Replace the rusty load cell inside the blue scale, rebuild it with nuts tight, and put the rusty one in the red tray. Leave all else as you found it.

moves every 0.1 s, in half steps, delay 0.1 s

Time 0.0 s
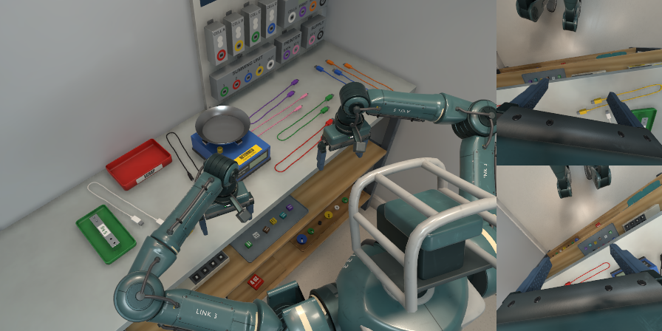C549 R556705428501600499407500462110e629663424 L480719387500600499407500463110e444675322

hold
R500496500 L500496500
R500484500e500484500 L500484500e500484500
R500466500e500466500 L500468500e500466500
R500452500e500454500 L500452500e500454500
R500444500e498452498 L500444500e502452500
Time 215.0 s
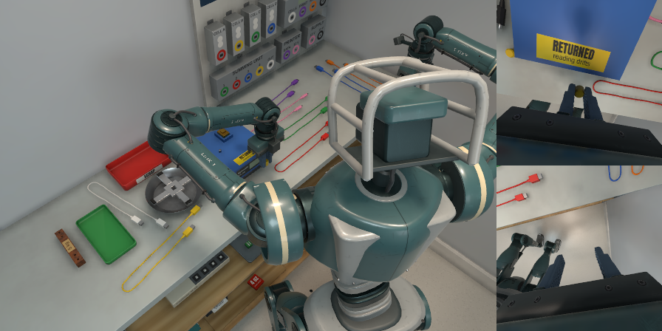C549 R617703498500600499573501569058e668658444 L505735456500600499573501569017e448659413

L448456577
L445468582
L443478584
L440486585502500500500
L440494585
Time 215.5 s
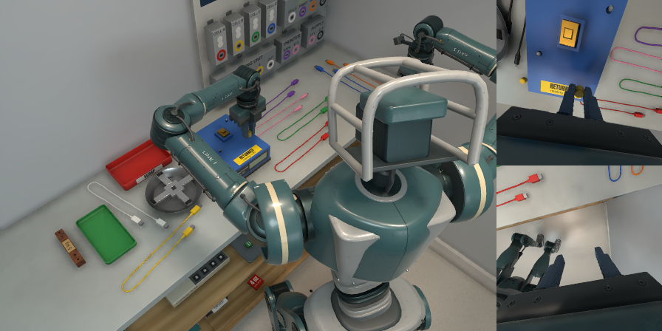C549 R617703498500600499573501569058e668658444 L490723478500600498573501569017e451658416

L440502585
L443510582
L452516569
L467518548
L479516528
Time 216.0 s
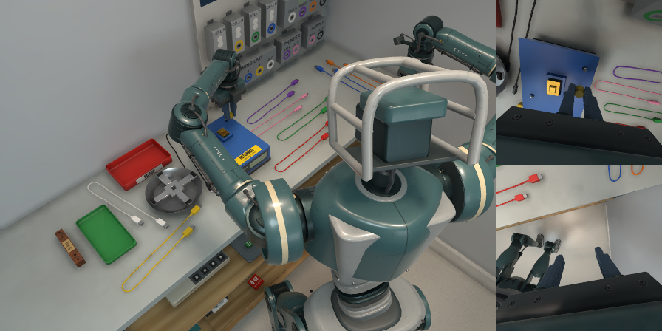C549 R617703498500600499573501569058e668658444 L477724497501600499573500569017e458664424

L491510512
hold
L502502498
L502502498500498500500
hold
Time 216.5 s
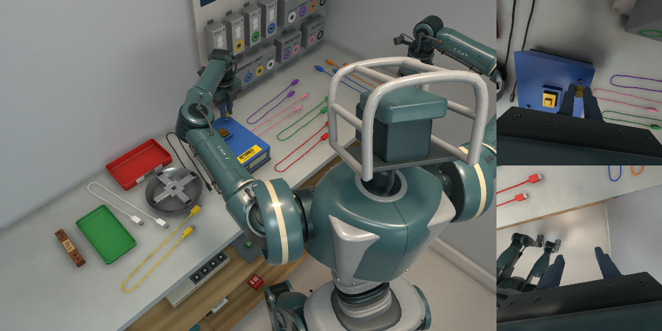C549 R617703498500600499573501569058e668658444 L474726500500600500573500568017e461666427

hold
hold
hold
L500502500
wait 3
L497506505
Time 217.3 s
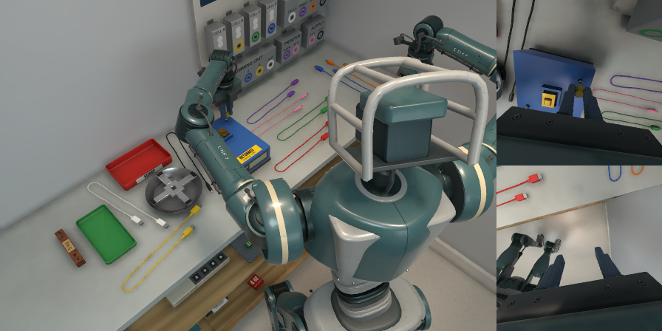C549 R617703498500600499573501569058e668658444 L474727500500600499572500569017e461666427

L496516509500500502500
L496526507
L497532503
L500532502
L500530500
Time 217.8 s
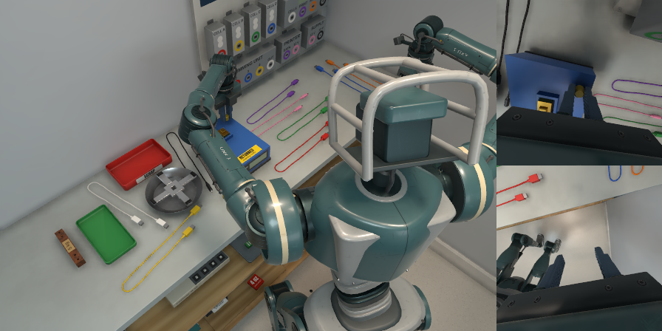C549 R617703498500600499573501569058e668658444 L473733502500600499572501569017e462670428

L500528500
L500532500
L500534500
hold
hold
L500524498
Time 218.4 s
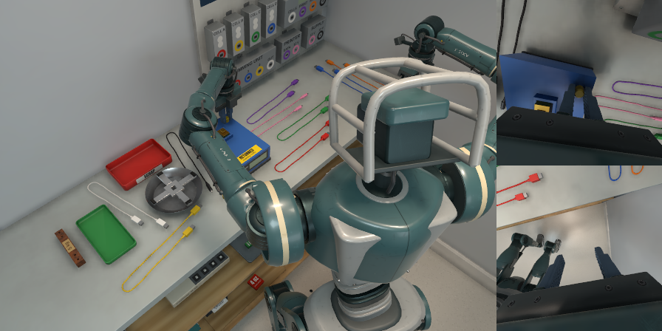C549 R617703497499600499573501569058e668658444 L473734502499600500572500569017e462670428

L500512498
L500504498
L500498498
L502496498
hold
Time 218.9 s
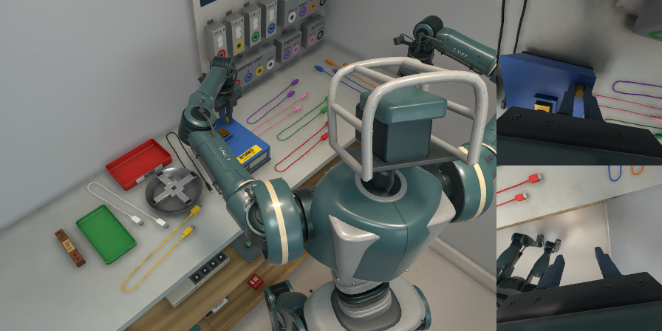C549 R617703498500600499573501569058e668658444 L473734502500600500572501569017e462670428

hold
L502496498498500500516
hold
hold
hold
L498486500
